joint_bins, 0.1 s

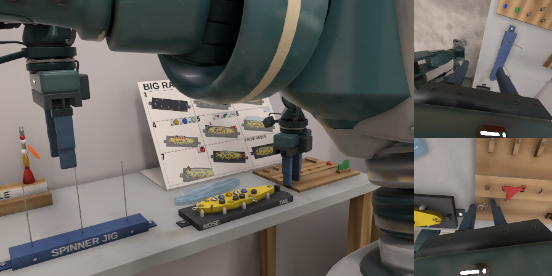R joints 49 51 -67 108 -117 87 35, 411 -232 22, 1 0 -100, 29 -96 0, 33. L joints 120 81 -116 132 -84 89 -40, 323 316 201, 0 0 -100, 100 0 0, 63. Torso joints 428. Base. Camera -233 405 341, 83 -50 -23, -52 -85 -3

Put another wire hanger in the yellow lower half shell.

128 128 128 128 128 128 128 77 128 128 128 128 128 128 128 146 128 128 128 128
